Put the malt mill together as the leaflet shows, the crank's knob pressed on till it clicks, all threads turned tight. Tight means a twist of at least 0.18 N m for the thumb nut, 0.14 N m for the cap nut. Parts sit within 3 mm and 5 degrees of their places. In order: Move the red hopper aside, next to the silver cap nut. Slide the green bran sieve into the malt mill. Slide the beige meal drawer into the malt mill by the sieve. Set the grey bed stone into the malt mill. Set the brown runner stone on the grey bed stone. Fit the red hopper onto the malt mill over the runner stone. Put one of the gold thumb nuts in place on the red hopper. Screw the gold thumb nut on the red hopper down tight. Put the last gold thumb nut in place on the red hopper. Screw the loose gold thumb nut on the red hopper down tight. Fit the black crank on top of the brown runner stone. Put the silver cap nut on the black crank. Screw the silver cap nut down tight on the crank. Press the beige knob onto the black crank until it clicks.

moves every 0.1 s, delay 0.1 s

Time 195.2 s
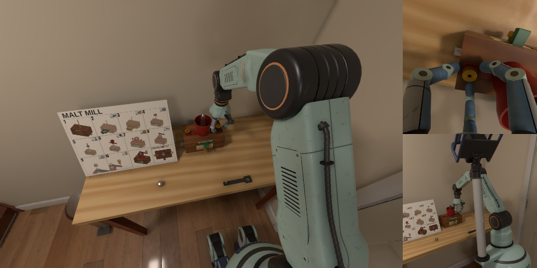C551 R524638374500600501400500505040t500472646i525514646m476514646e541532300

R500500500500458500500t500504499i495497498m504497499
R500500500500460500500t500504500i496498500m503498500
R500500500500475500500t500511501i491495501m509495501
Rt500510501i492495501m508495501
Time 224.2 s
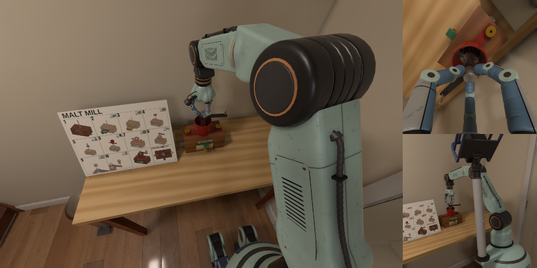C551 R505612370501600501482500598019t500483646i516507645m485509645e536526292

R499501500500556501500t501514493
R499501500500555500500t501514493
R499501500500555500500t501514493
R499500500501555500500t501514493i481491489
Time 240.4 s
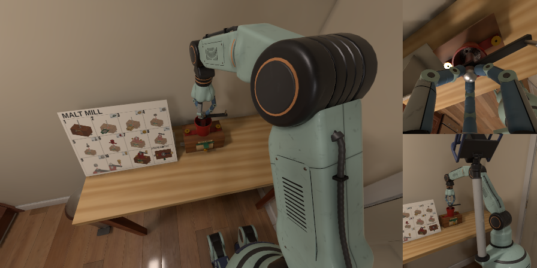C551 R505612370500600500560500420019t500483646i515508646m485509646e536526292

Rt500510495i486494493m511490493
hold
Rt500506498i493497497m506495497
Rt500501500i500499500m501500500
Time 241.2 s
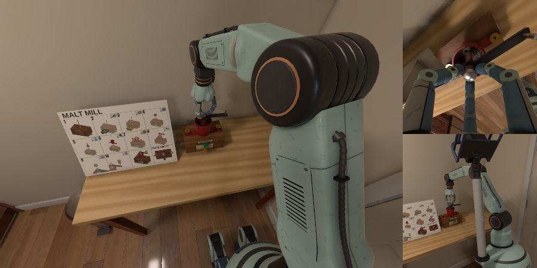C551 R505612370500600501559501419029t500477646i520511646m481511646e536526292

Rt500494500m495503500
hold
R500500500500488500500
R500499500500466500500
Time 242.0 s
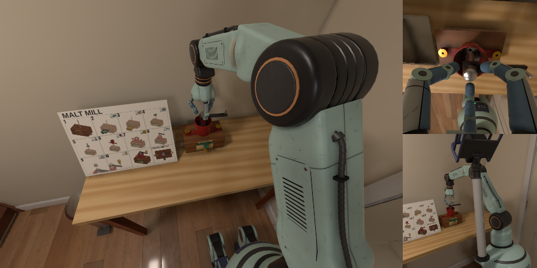C551 R505612371500600500600500492041t500471646i525514646m476514646e536526292

R500500499500446500500
R500500500500446500500
R500500500500445500500
R500500500500446500500
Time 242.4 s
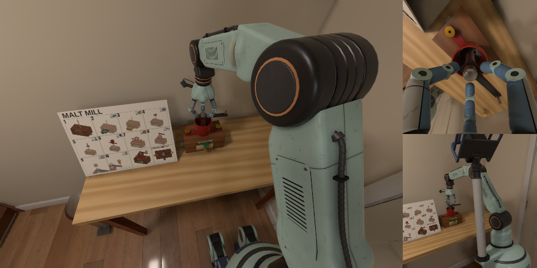C551 R505612370500600500573500568041t500471646i525514646m476514646e536526292

R500500500500446500500
R500500500500446500500
R500500500500445500500
R500500500500445500500
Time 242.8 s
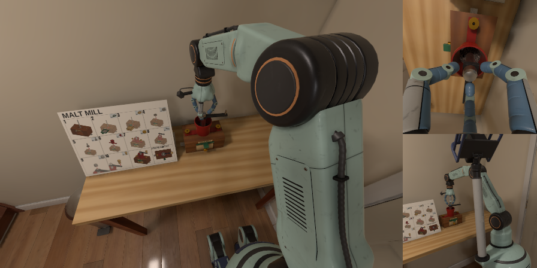C551 R505612370500600500510500599041t500471646i525514646m476514646e536526292

R500500500500446500500
R500500500500446500500
R500500500500446499500
R500500500500446499500
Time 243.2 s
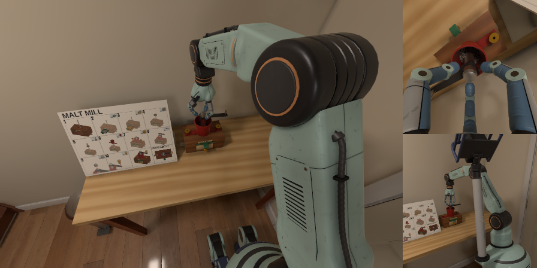C551 R505612370500600500426500568041t500471646i525514646m476514646e536526292

R500500500500445500500
R500500500500446500500
R500500500500446500500
R500500500500446500500
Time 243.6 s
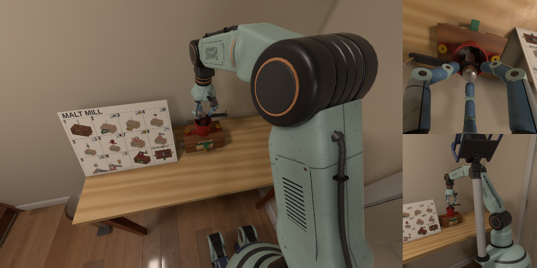C551 R505612370500600500400500491041t500471646i525514646m476514646e536526292

R500500500500446500500
R500500500500446500500
R500500500500445500500
R500500500500445500500
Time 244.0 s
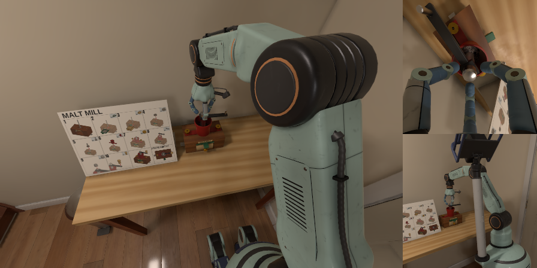C551 R505612370500600500439500421041t500471646i525514646m476514646e536526292

R500501500500458500500t500511500i490494500m509494500
R500501500500480500500
R500500500t500508500i493496500m507496500
Rt500504498i494497497m506497497
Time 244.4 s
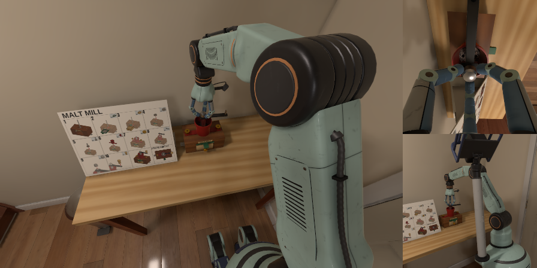C551 R505612370500600500473500404023t500480647i517510647m483510647e536526292

Rt500508496i489494494m511494494
Rt500513494i483490490m516491491
R500499500501512500500t500512494
R500499500501535500500
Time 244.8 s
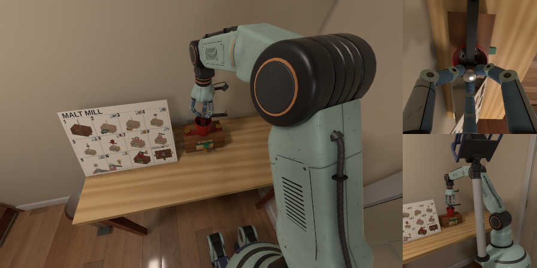C551 R505612370500600500466500406020t500482646i516509646m485509645e536526292

R500499500500550500500t500512494m515490491
R500499500500554500500t500513494i483491490m516490491
R500498500500554500500t500513493i482491489m516489490
R500498500500554500500
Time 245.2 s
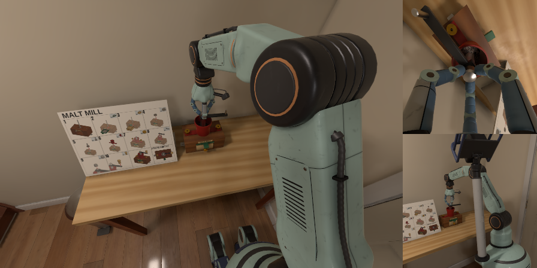C551 R505612370501600500410501457019t500482646i516508645m485509645e536526292

R500499500500556501500i482491490
R500498500500556501500
R500498500500555500500
R500498500500555500500
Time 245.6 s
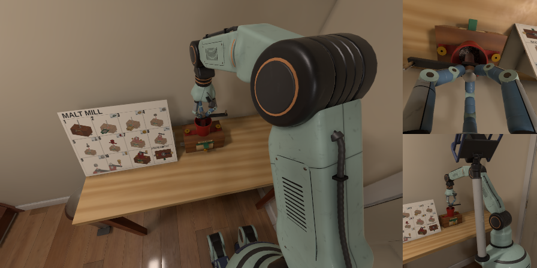C551 R505612370500600500404500530019t500482645i516509645m485509645e536526292

R500498500500554500500
R500498500500555500500
R500498500500555500500
R500498499500555500500
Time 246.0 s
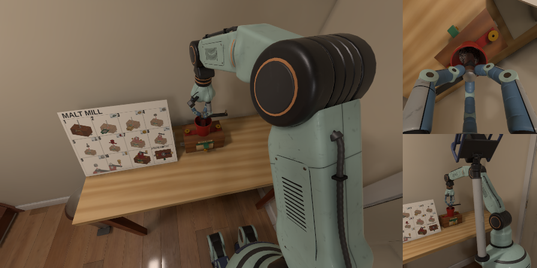C551 R505612370500600500457500590019t500482645i515509645m485509645e536526292

R500498499500555500500
R500498500500555500500
R500498500500555500500
R500498499500554500500
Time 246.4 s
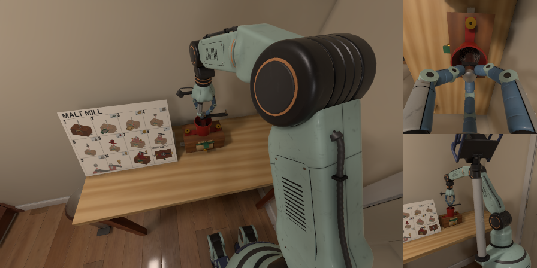C551 R505613370500600500538500592019t500482645i515509645m485509645e536526292

R500498499500543500500
R500498499500520500500
hold
hold
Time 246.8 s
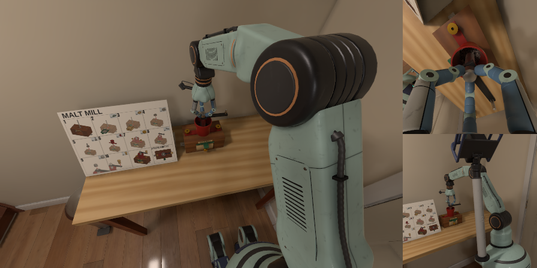C551 R505613370500600500577500563019t500482645i516509645m485509645e536526292

R500498500500516500500t500516492i480488488m519487487
R500498500500533500500t500520490i476486484m523484484
R500498499500538500500t500520489i475486483m524484483
R499498499500539500500
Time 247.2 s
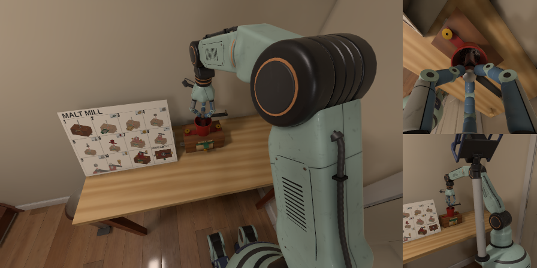C551 R505613370500600500596500529019t500482645i516508645m486509645e536526292

R499498500500539500500i474487483
R499498500500539500500
R499498501500539500500i473489483m520480484
R500498501500536500500i472491483m518478484
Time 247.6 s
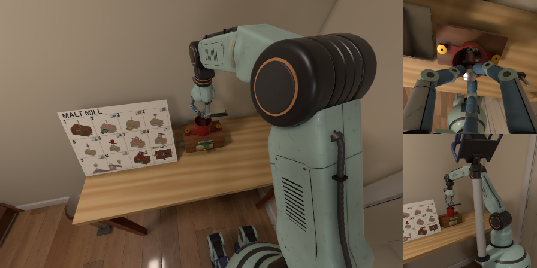C551 R505613370500600500596500471019t500483645i518504645m489513645e536526292

R500498501500523500500i471493483m517476484
hold
Ri470495483m515474484
R500498501501501500500
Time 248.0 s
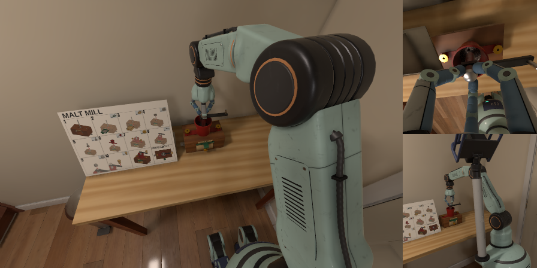C551 R505613370500600500588500453019t500483645i518504645m490513645e536527292

Rt501520489i469496483m514473483
hold
R500498501500499500500t501515492i476494487m513479487
R500498501500492500500t500505498i492499497m505493497
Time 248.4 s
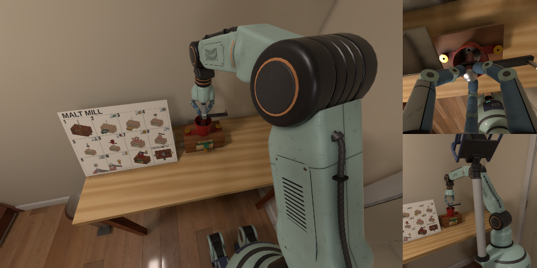C551 R505613370500600500588500453019t500482645i518504645m490513645e536526292

R500498501500485500500t500499500i501501500m499501500
R500498501500483500500t500497500i503501500m498502500
R500498500500486500500t500495500i504502500m497502500
R500499500500492500500t500491500i506506500m491502500
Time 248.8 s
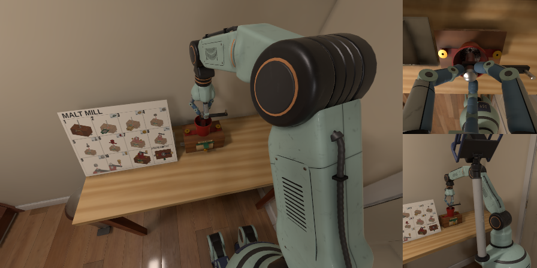C551 R505612370500600500596500472025t500480646i520506646m487515646e536526292

Rt500493501i504507501m489500501
Ri502506501m492499501
hold
Rm498499500
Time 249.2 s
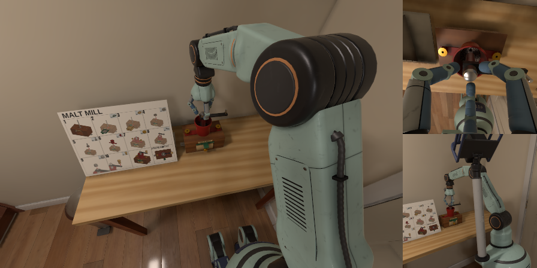C551 R505612370500600500597500476040t500472647i524513646m476514646e536526292

hold
hold
Ri500501500
R500501500
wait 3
R500490500t500499500i501501500m499500500
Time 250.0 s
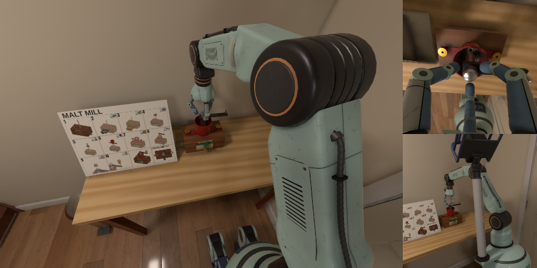C551 R505612370500600500597500476040t500472647i524514647m475514646e536526292

R504480498
R522481493500499500500
R541488488500498500500
R553498484500498500500
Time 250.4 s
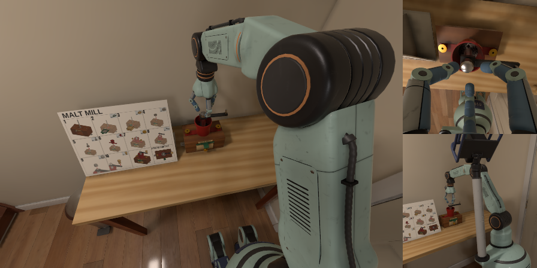C551 R511606368500600500597500477042t500471647i525515647m475514646e541522287

R558508482500497500500
R558513483500497499500
R558515483499497499500
R557517483
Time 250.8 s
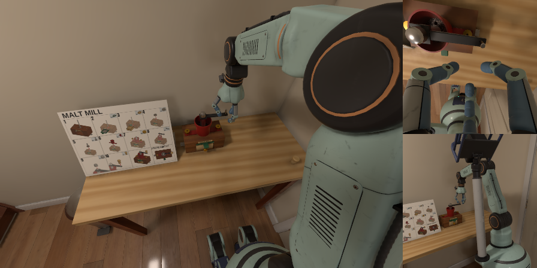C551 R533608362500600501598501481042t500471647i525515647m475514646e547517280

R556518483500498499500
R556519483500497499500
R556519483500497499500
R556520483500497499500
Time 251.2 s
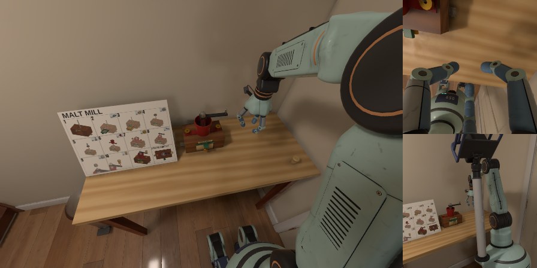C551 R561617353500600500599501485042t500471647i525515647m475514646e555514276

R555521483
R555522483500498499500
R556522484500497499500
R556522484500497499500
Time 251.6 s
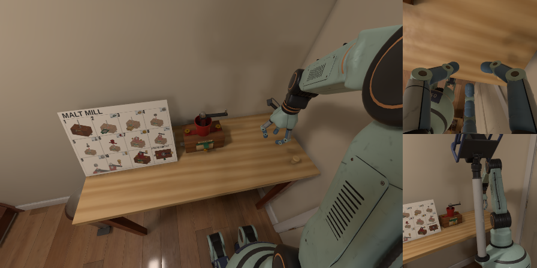C551 R586627346499600501599501489042t500471647i525515647m475514646e562516278

R554523484499498499500
R549523486499498499500
R541521489500498499500
R527519492
